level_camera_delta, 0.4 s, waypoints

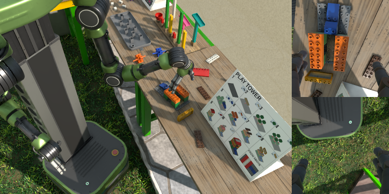R -485 1328 605, 0 100 0, 80 0 -60, 126, tips 0 -75 146, 12 74 147, -12 74 147. L 191 1077 935, -3 100 -3, 80 4 60, 126, tips 0 75 146, 12 -74 147, -12 -74 146. Base. Camera 1942, 0 79 62, 100 0 0

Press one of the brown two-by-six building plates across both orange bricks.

R500500500i500500500m500500500 L550500509501507499471t500481500i500518500m500520500 B500500500
